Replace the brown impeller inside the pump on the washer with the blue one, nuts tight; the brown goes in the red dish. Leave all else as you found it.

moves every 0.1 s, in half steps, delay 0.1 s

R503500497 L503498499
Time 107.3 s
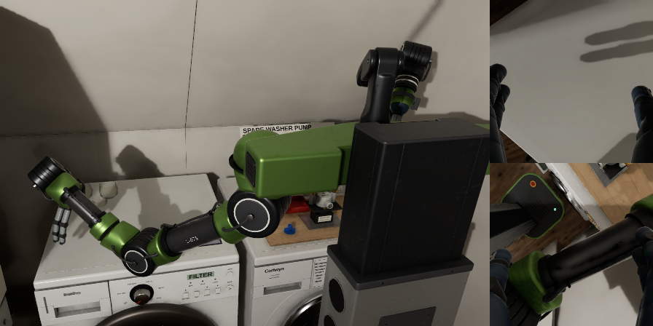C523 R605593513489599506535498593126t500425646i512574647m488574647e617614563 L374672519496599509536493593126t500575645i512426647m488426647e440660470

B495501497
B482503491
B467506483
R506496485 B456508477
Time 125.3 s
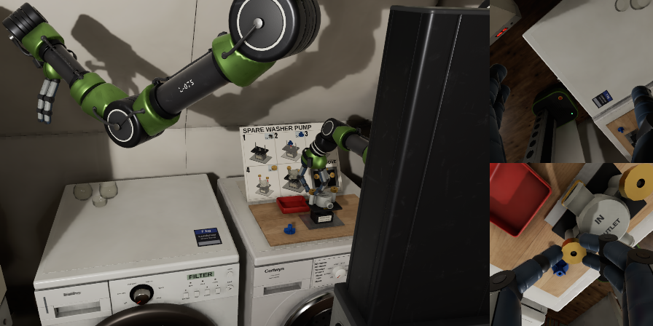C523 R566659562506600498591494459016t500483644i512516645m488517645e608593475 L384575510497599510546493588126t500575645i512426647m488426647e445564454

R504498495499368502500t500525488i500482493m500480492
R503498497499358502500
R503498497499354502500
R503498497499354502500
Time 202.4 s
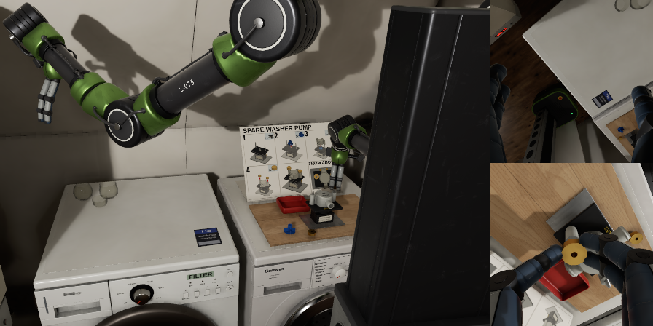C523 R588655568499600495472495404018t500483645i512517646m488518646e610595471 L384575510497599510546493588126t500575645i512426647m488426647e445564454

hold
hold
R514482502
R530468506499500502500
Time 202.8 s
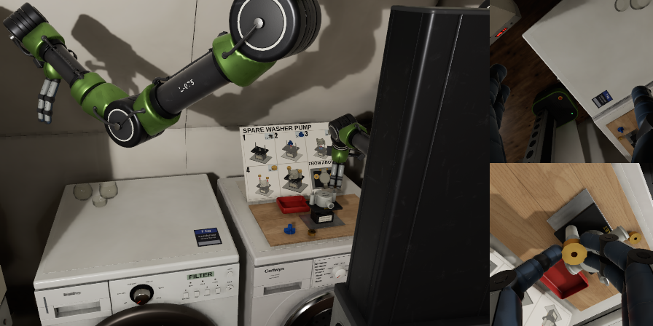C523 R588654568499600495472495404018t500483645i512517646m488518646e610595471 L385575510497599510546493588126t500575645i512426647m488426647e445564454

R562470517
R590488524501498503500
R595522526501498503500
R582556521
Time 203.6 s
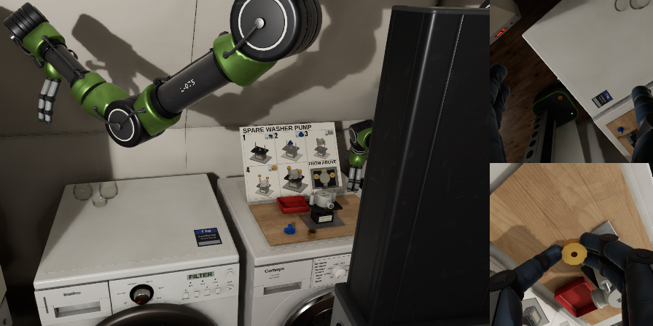C523 R605664573497600494474494404018t500483645i512518646m488519647e616593475 L385575510497599510546493588126t500575645i512426647m488426647e445564454

R503604497m500489496
R503596497
R503576499
R502554496
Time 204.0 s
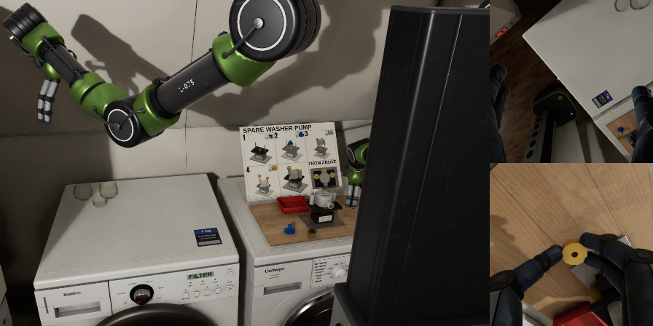C523 R606681573497600494474494404017t500483645i512517646m488518646e615590481 L384575510497599510546493588126t500575645i512426647m488426647e445564454

R502532496
hold
Rt500507498i500496499m500492498
Ri500495498m500491497
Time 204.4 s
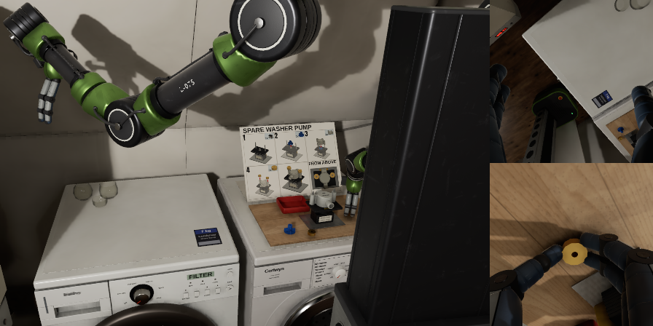C523 R606686573497600495474494404017t500484644i512517646m488519646e615589483 L385575510497599510546493588126t500575645i512426647m488426647e445564454

Rt500508497i500494498m500490497
Rt500510496i500493497m500489496
Rt500508497i500494498m500491497 L508498501t500496500i500504500m500504500
R502500496t500502499i500498499m500497499 L528500505t500488500i500512500m500512500
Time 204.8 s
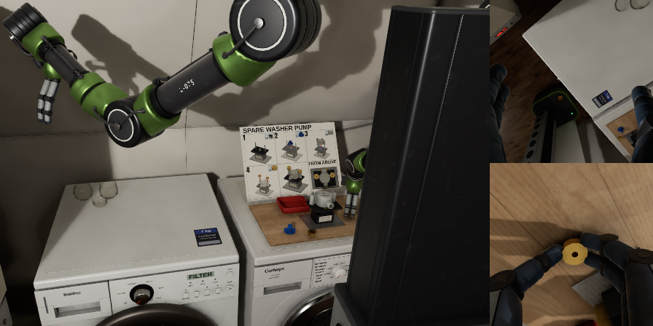C523 R606686573497600495474495404017t500484644i512518646m488519647e615589483 L385575510497599510546493588126t500575645i512426647m488426647e445564454

R502498494t500499500i500501500m500501500 L556502510501500503500t500488500i500512500m500512500
R502494496t500497500i500502500m500502500 L589504519503502503500t500489500i500511500m500511500
R503486497t500496501i500503500m500503500 L617506526505502504500t500489500i500511500m500511500
R503462499t500495501i500504500m500504500 L634508531t500489500i500511500m500511500
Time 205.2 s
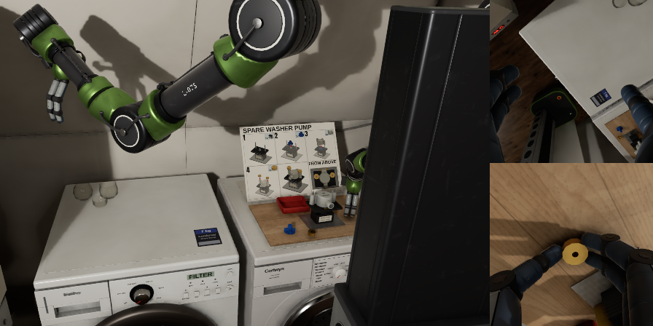C523 R606686573497600495474494404022t500482644i512520646m488521647e615589483 L393576513496599511547493588102t500561646i512441647m488441647e451571455

R503434497t500493501i500506501m500505500 L640510534t500489500i500511500m500511500
R502404496i500504501m500503500 L640514534501502498500t500489500i500511500m500511500
R502382496502502501500 L638520533500502496500t500496500i500503500m500503500
R506370496505506504500t500498500 L638524533494502493500t500479498i500516499m500516499
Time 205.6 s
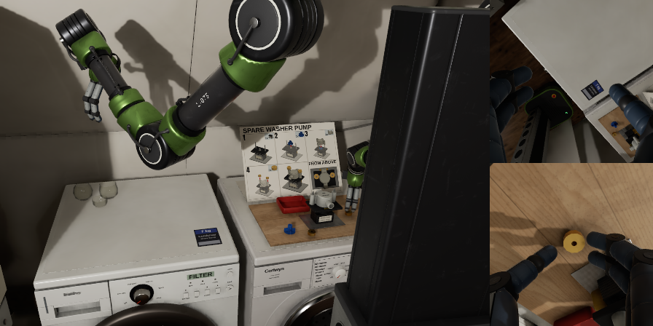C523 R606675573497600495473494404033t500475645i512525647m488526647e616593476 L415578519495599512547492588075t500547646i512454647m488454647e464580456

R514370493510516508500 L638528533491502490500t500499500i500501500m500501500
R531390487523534518500 L637530535487502488500t500481496i500516498m500516498
R546414482537554526500 L637532535487502488500t500506500i500497500m500497500
R561442478552572532500 L637534535489502489500i500496500m500496500
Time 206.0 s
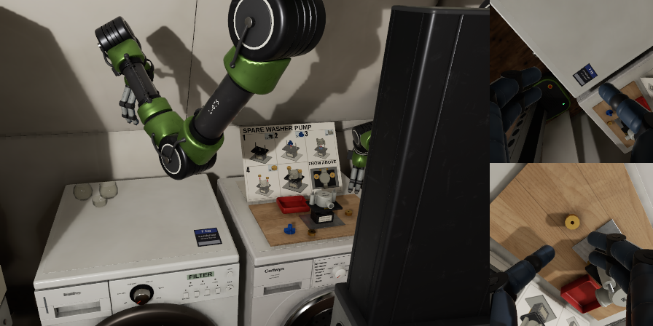C523 R608656573491600504463500407035t500474645i512525647m488526647e618598466 L436583524500600507548494588051t500533644i512465646m488465646e475586458

R569462474562584532500 L638538533
R570478472568590528500 L634542531496500494500
R566486475571588521500 L632546531497500497500
R553490481565574511500 L632550532497502497500
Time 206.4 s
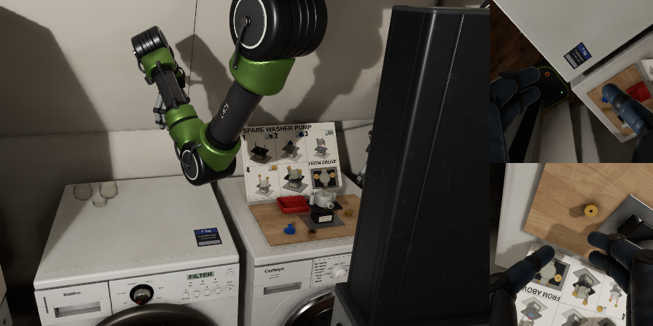C523 R618650570486590541425517436035t500473645i512525647m488526647e621603447 L458589530504600503548496588067t500542645i512459647m488459647e486590458

R540492486552558504500 L631552534497502497500
R525494493535536499500 L629552533497502497500
L629554533497502497500
L628558531498502495500
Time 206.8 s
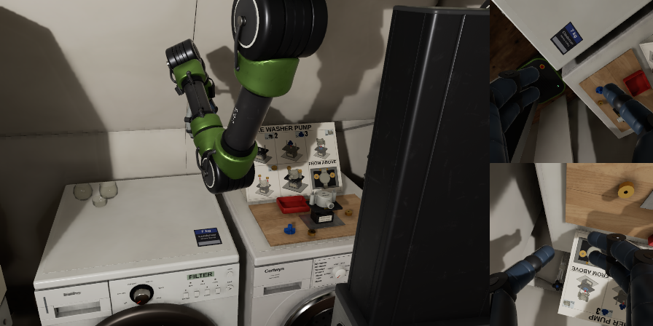C523 R625649568500576565410528468035t500473645i512525647m488526647e621604441 L478598535505600501549497587067t500543645i512458647m488458647e497594456

L628560531498502495500
L626562530
L626562530497500497500
L624564529497500497500
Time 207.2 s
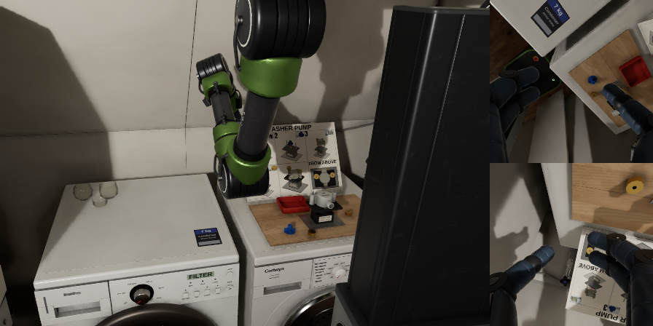C523 R625649568502574567409529470035t500473645i512525647m488526647e621604440 L498607541507600499550497587067t500543645i512458647m488458647e505596454

L624564529497502497500
L622566530498502495500
L622568530
L620570530498502495500
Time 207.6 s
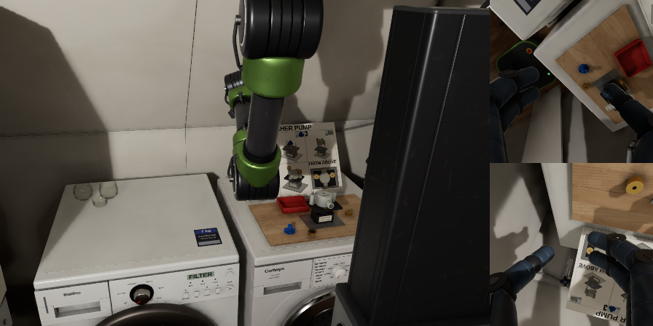C523 R625649568502574567409529470035t500473645i512525647m488526647e621604440 L518618546509600496550499587067t500543645i512458647m488458647e511597454

L620570528
L620570528
L622570530499500497500
L620570530497500497500
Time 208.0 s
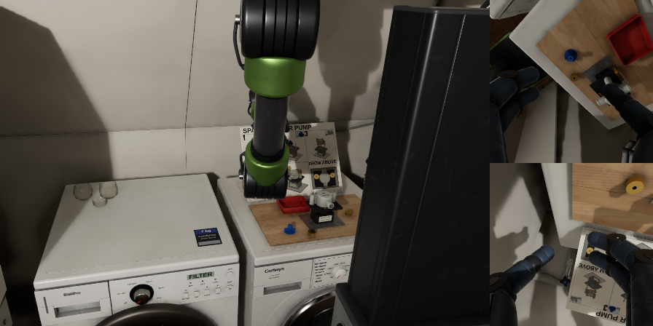C523 R625649568502574567409529470035t500473645i512525647m488526647e621604440 L537629551511599495551499586067t500543645i512458647m488458647e517596456

L620572530498500495500
L618572529498502495500
L616574528
L616572528499502497500
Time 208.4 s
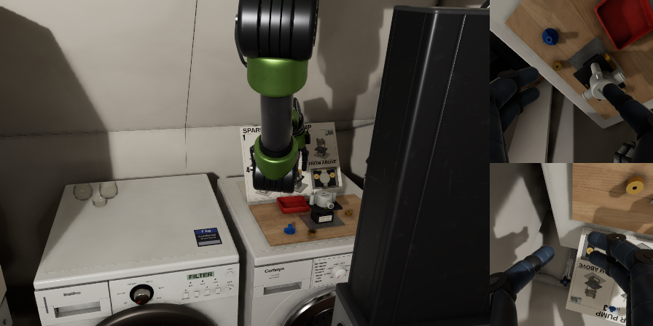C523 R625649568502574567409529470035t500473645i512525647m488526647e621604440 L556641556512599492551500586067t500543645i512458647m488458647e523592462

L612570528499500497500
L598560525499500497500
L577548519500500496500
L547528511
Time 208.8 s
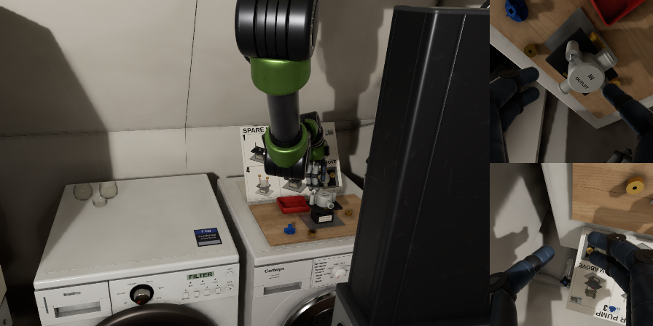C523 R625649568502574567409529470035t500473645i512525647m488526647e621604440 L574652561513599491552501586067t500543645i512458647m488458647e531586470

hold
L507504499
hold
L499498497
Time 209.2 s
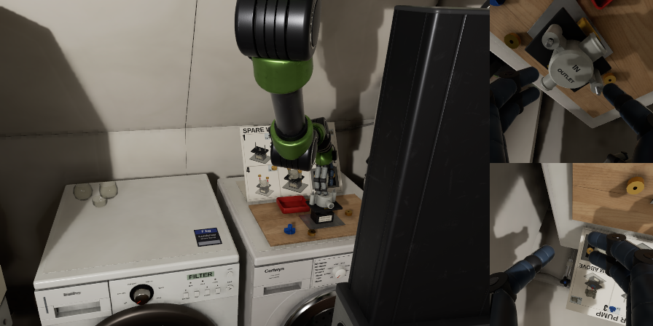C523 R625649568501574567409529470035t500473645i512525647m488526647e621604440 L578655562515598491552500586067t500543645i512458647m488458647e532585471

L499498497500500500500
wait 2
R497500497
R495500496 L497496497
hold
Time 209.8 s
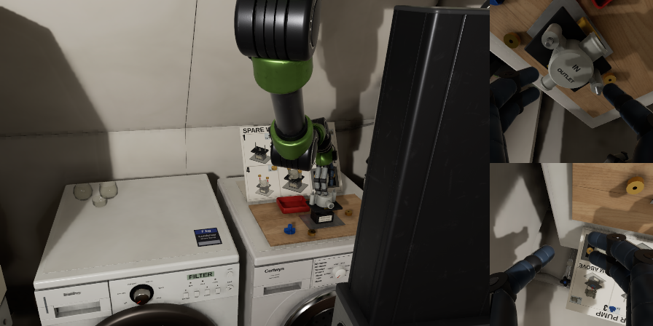C523 R625649568501574567409529470035t500473645i512525647m488526647e621604440 L578655562515598491552500585067t500543645i512458647m488458647e532585471

hold
hold
L499498497
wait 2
L496518498
L494536500
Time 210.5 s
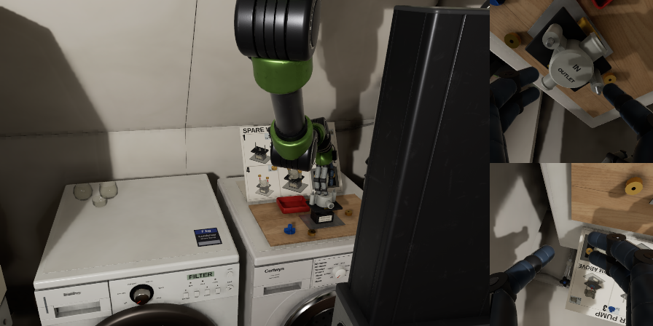C523 R625649568501574567409529470035t500473645i512525647m488526647e621604440 L578655562515598491552500585067t500543645i512458647m488458647e532585471

L494548500
L496548500
L496534498
hold
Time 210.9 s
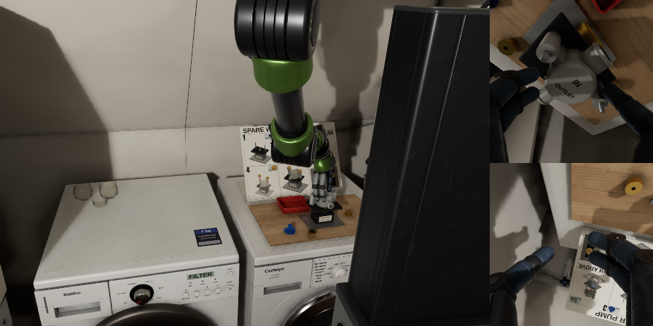C523 R625649568502574567409529470035t500473645i512525647m488526647e621604440 L577663562515598490552501585067t500543645i512458647m488458647e533583474

hold
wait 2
Lt500496500i500504500m500504500
Lt500497500i500501500m500501500
Lt500487498i500510499m500510499
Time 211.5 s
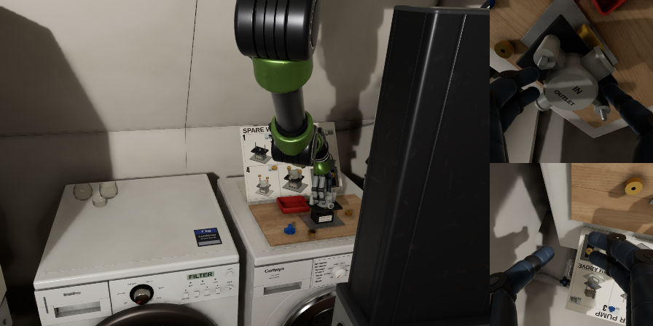C523 R625649568501574567409529470035t500473645i512525647m488526647e621604440 L577664562515598491552500586064t500541645i512460647m488460647e533583474

Lt500497500i500503500m500503500
L499498497t500495500i500505500m500505500
Lt500495500i500504500m500504500
Lt500481496i500514498m500514498
Lt500470489i500523494m500524494
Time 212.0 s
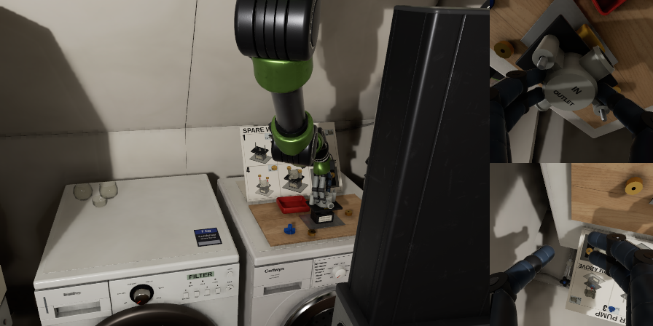C523 R625649568501574567409529470035t500473645i512525647m488526647e621604440 L577664562515598491552500586047t500531645i512467646m488467646e533582474

L499494497t500472490m500522494
L499478497t500477493i500519496m500520496
L498456495t500482495i500515497m500516497
L497438497t500485497i500513498m500513498
L498430495t500487498i500511498m500512498
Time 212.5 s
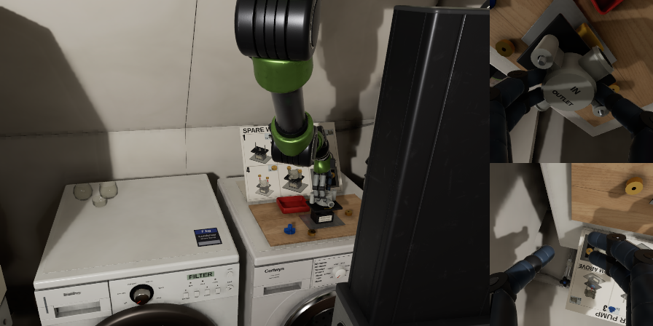C523 R625649568501574567409529470035t500473645i512525647m488526647e621604440 L577660562515599491552500585047t500531644i512467646m488467647e532584472

L499430497t500489498i500510498m500511498
L499436497t500489498m500510498
L499454497t500490498i500508499m500509499
Lm500508499
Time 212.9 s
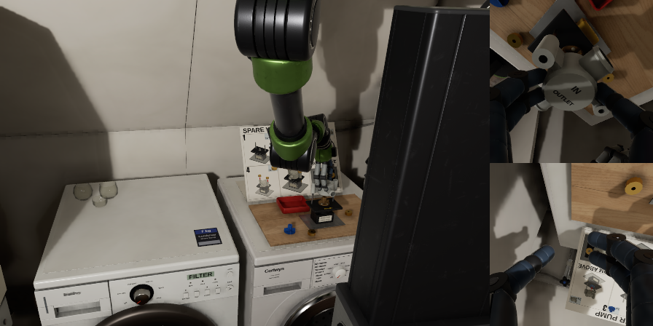C523 R625649568501574567409529470035t500473645i512525647m488526647e621604440 L577650562515599491552500586048t500532645i512467646m488467647e532585471

Lt500491499i500507499
Lt500492499
hold
Li500507499m500507499
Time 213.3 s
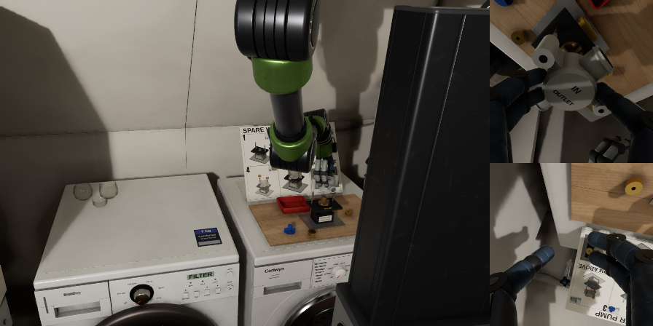C523 R625649568501574567409529470035t500473645i512525647m488526647e621604440 L577648562515598491552500586048t500532645i512467647m488467647e531585470

Rt500504500i500495500m500495500 L495496496t500493499i500506499
Rt500505500 L479492483m500506499
Rt500501500i500498500m500498500 L455488468i500505499
Rt500505499i500495499m500495499 L426484448
Rt500501500i500499500m500499500 L404478433
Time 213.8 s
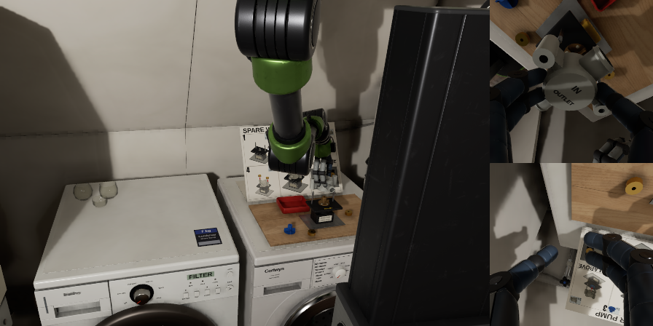C523 R625649568501574567409529470028t500477645i512521647m488522647e621604440 L573647560515599491552500586048t500532645i512467647m488467647e528589466

L391476423
R494498498497498501500i500501500 L386474419
R480498496491492501500 L384474418
R459500494482484501500 L384474418
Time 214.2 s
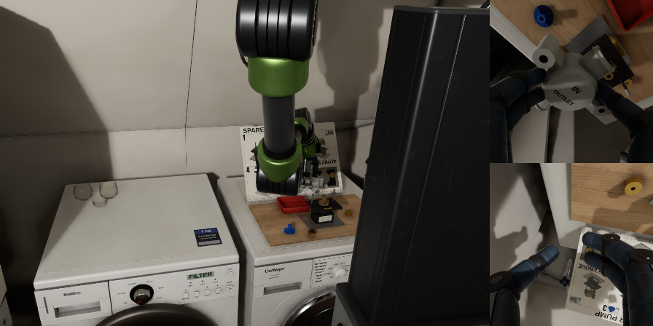C523 R624649568501575566409528469025t500478645i512520647m488520647e621604441 L557643548515599492552499586048t500532645i512467647m488467647e520597452

R429500493467472502500 L384474418
R404502491454460501500 L384474418
R386502488445452497500 L384474418
R375502488440448493500 L383476417
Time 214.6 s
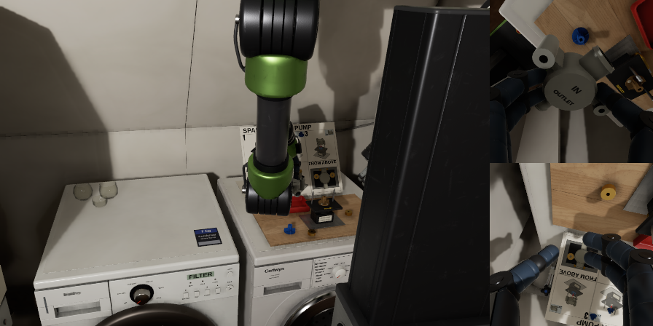C523 R613650567492585551415521451025t500478645i512520647m488520647e619603446 L539639536515599492552499586048t500532645i512467647m488467647e514601439

R369504487440446488500 L382476419
R367504487439444486500 L384474420
R370506485440446482500 L384474420
R380506487447450481500 L389474422
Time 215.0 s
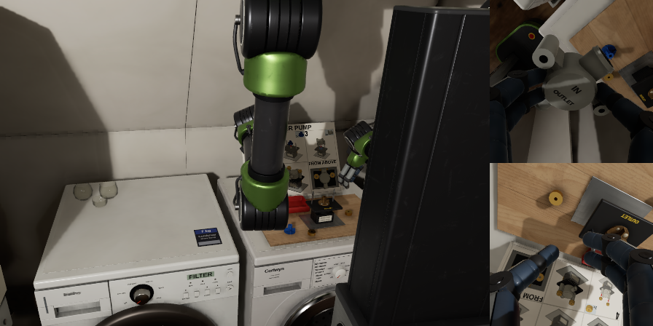C523 R593651565488598517434505425025t500478645i512520647m488521647e613599461 L520636523515598492552499586048t500532645i512467647m488467647e511603429

R408518488459462483500 L405478431
R439528490474474489500 L426484444
R470524494 L452488463
R488514497494494498500
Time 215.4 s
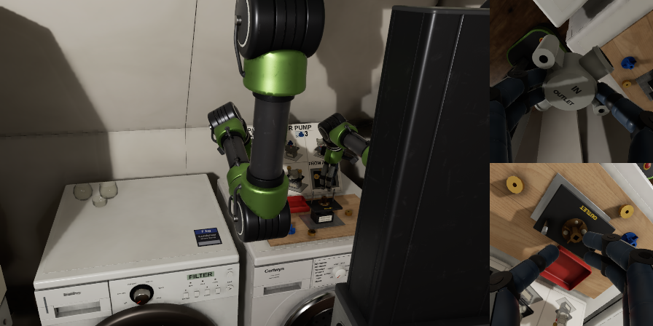C523 R578655563495600494451493413025t500478645i512520647m488521647e606594471 L505633513515598491552499586048t500532645i512467647m488467647e511604423

hold
hold
R501500498
hold
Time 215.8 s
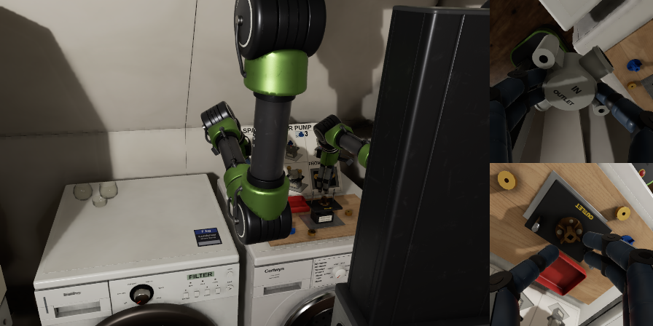C523 R578656563496600492452491413025t500478645i512520647m488521647e605594472 L503632512515598491552500586048t500532645i512467647m488467647e511604423

R502502496
R503518497
R506536496500502500500
R506546496
